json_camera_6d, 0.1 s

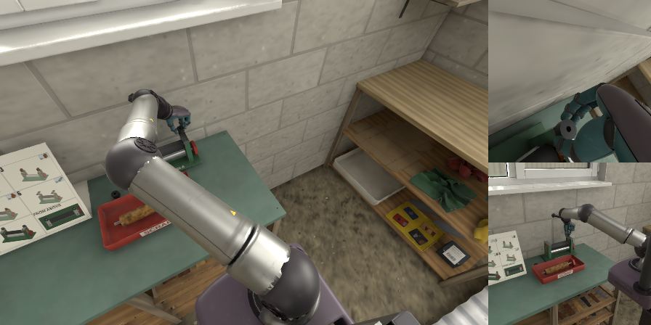R -259 -138 941, 0 63 78, 48 -68 55, 23, tips 19 28 125, 24 65 125, 6 67 126, -10 41 57, -22 41 52. Base. Camera 802, 0 -63 -78
{"arm": {"position": [-0.259, -0.138, 0.941], "rotation": [-0.878, -0.373, 0.301, 0.479, -0.683, 0.552], "gripper": 0.023, "thumb": [0.019, 0.028, 0.125], "index": [0.024, 0.065, 0.125], "middle": [0.006, 0.067, 0.126], "ring": [-0.010, 0.041, 0.057], "little": [-0.022, 0.041, 0.052]}, "base": [0.000, 0.000, 0.000]}

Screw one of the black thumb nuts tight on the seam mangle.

{"arm": {"position": [-0.258, -0.138, 0.940], "rotation": [-0.995, -0.077, 0.065, 0.101, -0.771, 0.628], "gripper": 0.030, "thumb": [0.018, 0.024, 0.125], "index": [0.023, 0.068, 0.125], "middle": [0.005, 0.071, 0.126], "ring": [-0.009, 0.040, 0.056], "little": [-0.021, 0.040, 0.052]}, "base": [0.000, 0.000, 0.000]}
